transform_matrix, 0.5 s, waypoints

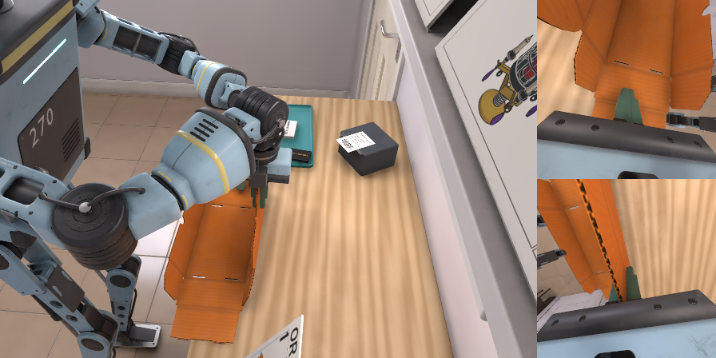R 534 -111 183, -2 2 -100, 100 0 -2, 3. L 459 102 18, 1 -65 -76, -100 -1 0, 0. Base. Camera 613 -734 811, -7 74 -67, 99 10 0
right matrix: 0.001 1.000 -0.024 0.534 1.000 -0.001 0.017 -0.111 0.017 -0.024 -1.000 0.183; gripper: 0.003
left matrix: 0.006 -1.000 0.011 0.459 -0.760 -0.011 -0.650 0.102 0.650 -0.004 -0.760 0.018; gripper: 0.000
base: 0.000 0.000 0.000

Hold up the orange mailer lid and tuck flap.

right matrix: -0.003 0.960 0.281 0.457 1.000 -0.001 0.014 -0.112 0.013 0.281 -0.960 0.168; gripper: 0.000
left matrix: 0.010 -1.000 0.008 0.459 -0.764 -0.013 -0.645 0.102 0.645 0.000 -0.764 0.012
